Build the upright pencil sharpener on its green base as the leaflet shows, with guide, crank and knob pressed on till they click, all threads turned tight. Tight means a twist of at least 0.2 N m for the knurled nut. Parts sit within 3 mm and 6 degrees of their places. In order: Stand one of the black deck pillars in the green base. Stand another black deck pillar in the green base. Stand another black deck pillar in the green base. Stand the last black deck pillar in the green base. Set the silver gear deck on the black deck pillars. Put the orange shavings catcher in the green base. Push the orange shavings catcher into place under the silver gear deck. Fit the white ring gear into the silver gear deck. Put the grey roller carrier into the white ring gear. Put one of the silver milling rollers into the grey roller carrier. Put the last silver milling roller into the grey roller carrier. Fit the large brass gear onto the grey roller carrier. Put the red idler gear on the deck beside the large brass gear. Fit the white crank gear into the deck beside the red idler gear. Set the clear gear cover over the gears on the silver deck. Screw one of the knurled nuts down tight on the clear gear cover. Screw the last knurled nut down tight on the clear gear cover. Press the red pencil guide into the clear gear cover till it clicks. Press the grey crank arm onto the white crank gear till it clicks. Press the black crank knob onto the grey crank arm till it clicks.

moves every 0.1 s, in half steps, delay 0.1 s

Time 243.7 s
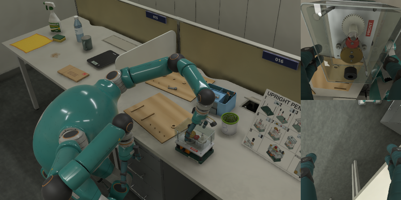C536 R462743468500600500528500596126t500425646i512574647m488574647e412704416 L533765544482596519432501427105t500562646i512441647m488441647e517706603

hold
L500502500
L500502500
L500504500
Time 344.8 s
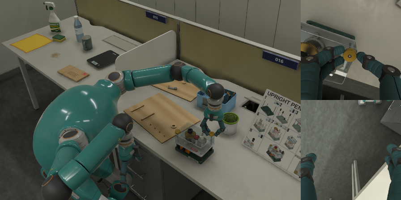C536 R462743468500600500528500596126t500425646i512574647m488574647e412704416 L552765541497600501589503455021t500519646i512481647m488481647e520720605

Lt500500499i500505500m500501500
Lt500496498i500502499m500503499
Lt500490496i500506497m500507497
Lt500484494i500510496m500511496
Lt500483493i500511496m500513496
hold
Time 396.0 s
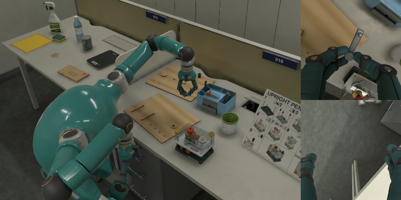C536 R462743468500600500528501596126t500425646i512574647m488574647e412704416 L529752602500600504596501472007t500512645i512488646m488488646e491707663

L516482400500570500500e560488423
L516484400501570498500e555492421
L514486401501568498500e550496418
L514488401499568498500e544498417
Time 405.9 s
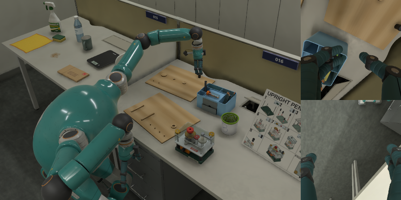C536 R462743468500600500528500596126t500425646i512574647m488574647e412704416 L553756664510599498529499596030t500524645i512477647m488477646e473710675

L508534597500426494500
L509536593500428494500
L509540587501430496500
L508544581503432495500
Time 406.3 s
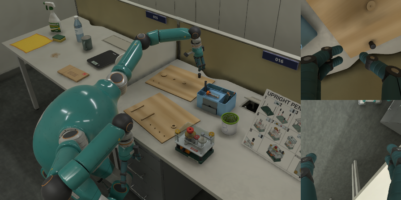C536 R462743468500600500528500596126t500425646i512574647m488574647e412704416 L555764688513599505467500594030t500524645i512477647m488477646e473711675

L506546569503440495500
L505548555503452497500
L504550536501470498500
L503548524501486498500
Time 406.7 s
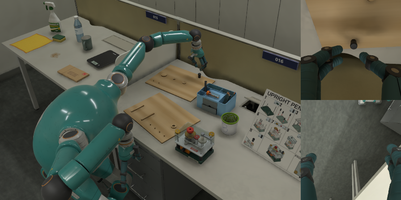C536 R462743468500600500528500596126t500425646i512574647m488574647e412704416 L556773702512599511432500573030t500524645i512477647m488477646e479714673

L501528512502494499500
hold
L500500500
hold
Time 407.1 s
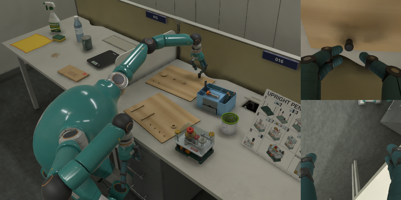C536 R462743468500600500528500596126t500425646i512574647m488574647e412704416 L557781707511598514424500565030t500524645i512477647m488477646e481716673

L500502500
L501516498498500499500
L503530495
L501538498
L501536498
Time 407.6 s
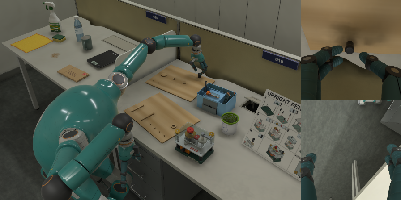C536 R462743468500600500528500596126t500425646i512574647m488574647e412704416 L557783707512598513424501565030t500524645i512477647m488477646e481717673

L500528500
L500520500
L498510501
L500504500
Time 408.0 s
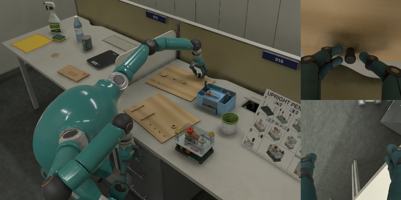C536 R462743468500600500528500596126t500425646i512574647m488574647e412704416 L557791706512598513424501565030t500524645i512477647m488477646e482718672

hold
L500500500
Lt500496500i500504500m500504500
Li500505500m500505500
Lt500496500i500505500
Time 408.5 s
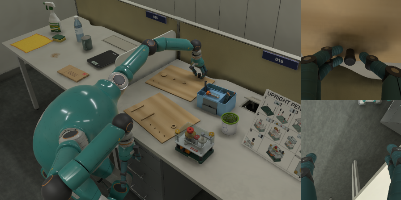C536 R462743468500600500528500596126t500425646i512574647m488574647e412704416 L557791706512598513424501565029t500524645i512478647m488478646e482718673

Lt500496500i500505500m500505500
Lt500496500i500505500m500505500
Lt500496500i500505500m500505500
Lt500496500i500505500m500505500
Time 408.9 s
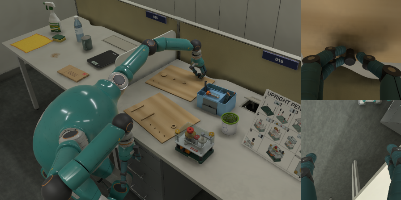C536 R462743468500600500528500596126t500425646i512574647m488574647e412704416 L557791706512598513424501565017t500518645i512484647m488484647e482718673

Lt500496500i500505500m500505500
Lt500496500i500505500m500505500
Lt500501500i500505500m500500499
Lt500498499i500502499m500502499
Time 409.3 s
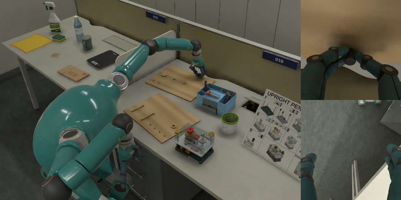C536 R462743468500600500528500596126t500425646i512574647m488574647e412704416 L557791706512598513424501565010t500515646i512489647m488488647e482718673

Lt500494498i500503498m500505498
Lt500491497i500504498m500507498
Lt500493497i500504498m500505498
hold
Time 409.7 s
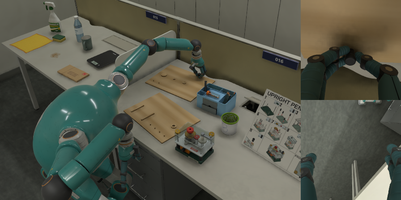C536 R462743468500600500528500596126t500425646i512574647m488574647e412704416 L557791706512598513424501565008t500514645i512490647m488489647e482718673

L500494500t500494498m500505498
L500486500
L500478500i500505498m500506498
L500474500
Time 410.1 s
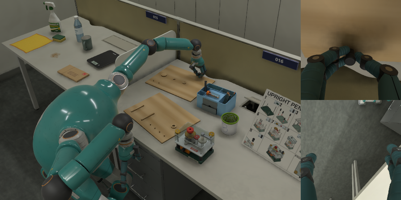C536 R462743468500600500528500596126t500425646i512574647m488574647e412704416 L557790706512598513424501565008t500514645i512490646m488488646e482718673

L500482500
Lt500493497
hold
hold
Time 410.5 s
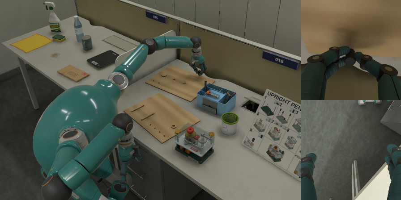C536 R462743468500600500528500596126t500425646i512574647m488574647e412704416 L557786706512598513424501565008t500514645i512490646m488489646e481717673

L500478484
L498454463500502500500t500493497i500506498m500507498
L497438443498508501500
L498434426498514501500
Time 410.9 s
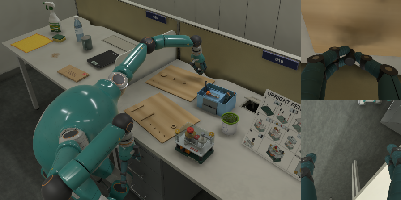C536 R462743468500600500528500596126t500425646i512574647m488574647e412704416 L557781703512598513425501566007t500514645i512490646m488488647e479715673

L497436416500518500500t500492497m500507497
L497444407501520502500
L496450404499522502500
L496456402498522501500
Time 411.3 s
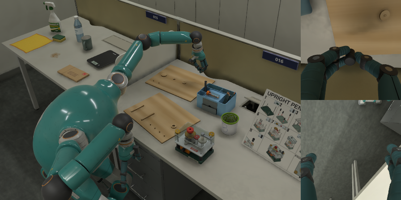C536 R462743468500600500528500596126t500425646i512574647m488574647e412704416 L556769688513598512432501573007t500514645i512490646m488489647e474711675

L496460402498522501500
L495464400498524501500
L496468395498524501500
L496470395499524502500
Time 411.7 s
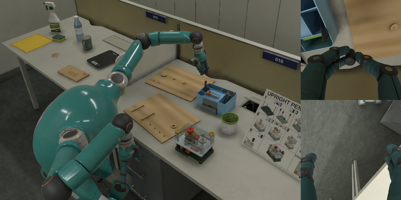C536 R462743468500600500528500596126t500425646i512574647m488574647e412704416 L555759663515599508447501585007t500514645i512490646m488489646e474710674

L498474395499524502500
L498476395498524501500
L496478395498524501500e537502477
L496478393499526502500e540498472
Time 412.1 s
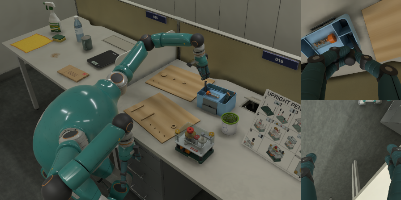C536 R462743468500600500528500596126t500425646i512574647m488574647e412704416 L555753640516599505464501593007t500514645i512490646m488489646e481711671

L496480393499526502500
L496484393498524501500
L496486393498524501500
L495488391498526501500
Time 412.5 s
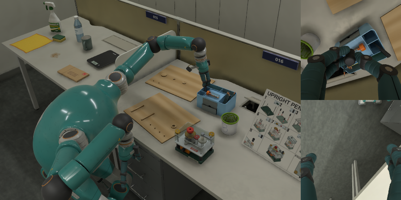C536 R462743468500600500528500596126t500425646i512574647m488574647e412704416 L554748617515599502482501598007t500514645i512490646m488489646e491711664

L495490391499526502500
L496492393499524502500
L496492393500524500500
L496494393500526500500e543494432
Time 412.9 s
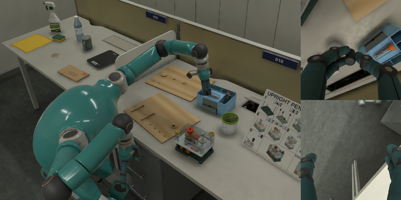C536 R462743468500600500528500596126t500425646i512574647m488574647e412704416 L552746594514599498501501600007t500514645i512490646m488489646e502712652

L495496391498526501500
L495500391498524501500
L496502393500524500500
L496504393500526500500
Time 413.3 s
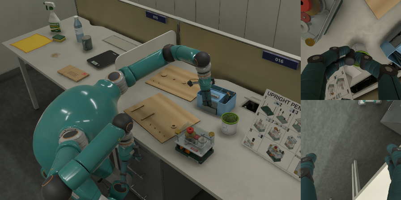C536 R462743468500600500528500596126t500425646i512574647m488574647e412704416 L551745570513599496519502598007t500514645i512490646m488489646e512711636

L495508391498526501500
L496512393498524501500
L497518397500522500500
L496522404500520500500
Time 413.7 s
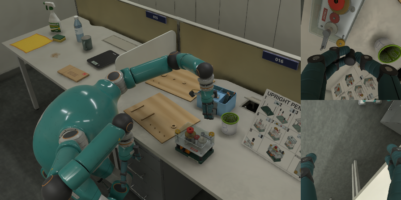C536 R462743468500600500528500596126t500425646i512574647m488574647e412704416 L551747547512599493538502593007t500514645i512490646m488489646e518712617

L495524422499514498500
L497522445
L498514471
hold
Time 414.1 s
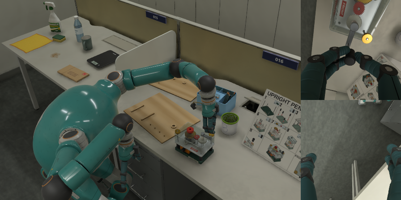C536 R462743468500600500528500596126t500425646i512574647m488574647e412704416 L550752530511599492547502588007t500514645i512490646m488489646e519714602

hold
hold
L497504505497500505500
L496510507496500509500
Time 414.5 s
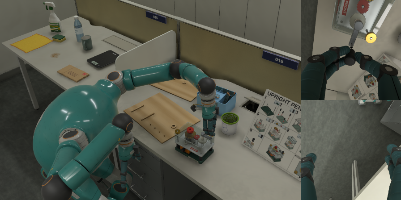C536 R462743468500600500528500596126t500425646i512574647m488574647e412704416 L550752529511599492547502588007t500514645i512490646m488489646e519714601

L498510507498500507500
L499506502
hold
L500504500
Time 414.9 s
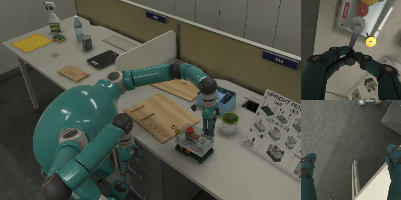C536 R462743468500600500528500596126t500425646i512574647m488574647e412704416 L549754530507599490547505588007t500514645i512490646m488489646e519716603

L500504500
L500504500
L500504500
L500506500
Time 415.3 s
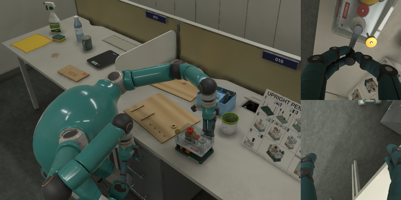C536 R462743468500600500529500596126t500425646i512574647m488574647e412704416 L549755530507599490547505588007t500514645i512490646m488489646e520716603

L500506500
L500506500
hold
hold
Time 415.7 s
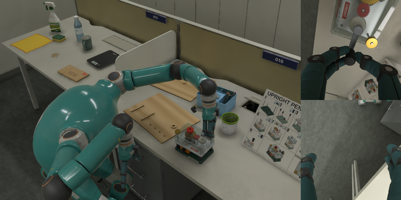C536 R462743468500600500528500596126t500425646i512574647m488574647e412704416 L549756530507599490547505588007t500514645i512490646m488489646e520717603

hold
L500508500t500485493i500512494m500512495
L500514500t500476487i500519490m500519491
L500516500t500472484i500522488m500523489
L500512500t500473485
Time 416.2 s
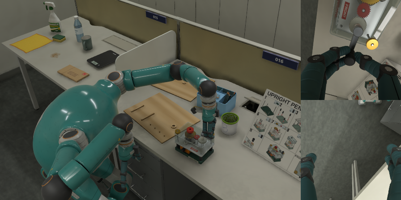C536 R462743468500600500528500596126t500425646i512574647m488574647e412704416 L549758530507599490547505588005t500513644i512491646m488489646e520718603

L500512500t500474485
L500516500m500523488
L500518500
L501522502502500501500
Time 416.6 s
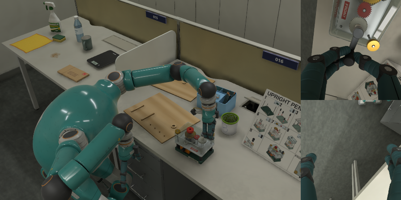C536 R462743468500600500528500596126t500425646i512574647m488574647e412704416 L549759530507599490547506588004t500511644i512491645m488489646e520719604

L501522502
hold
hold
L501510502
L501500502
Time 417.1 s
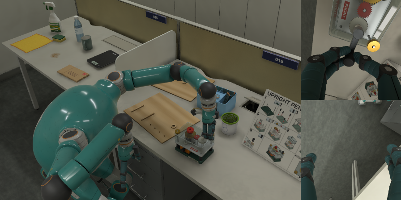C536 R462743468500600500528500596126t500425646i512574647m488574647e412704416 L549760530507599490547506588004t500511644i512491645m488489646e520719604

L500490500
L500482500
L500484500
hold
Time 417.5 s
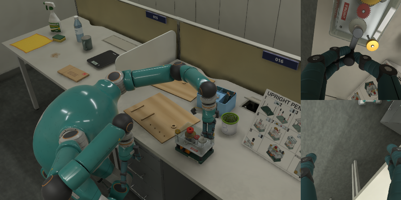C536 R462743468500600500529500596126t500425646i512574647m488574647e412704416 L549758530506599491547505588004t500511644i512491646m488490646e520718603

hold
L500502500t500480490i500517492m500519492
L499508502t500484493i500514494m500515494
L499510502t500487494i500512495m500513494
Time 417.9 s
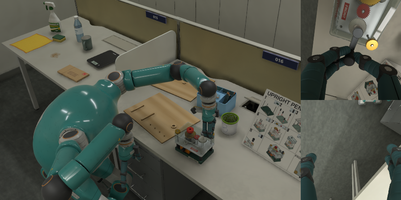C536 R462743468500600500528500596126t500425646i512574647m488574647e412704416 L549757530507599491547505588004t500512644i512491646m488489646e520718603

L501508502t500489496i500510496m500511495
L502504499t500490496i500509496m500510496
Lt500491497i500508497
Lt500492497m500509497
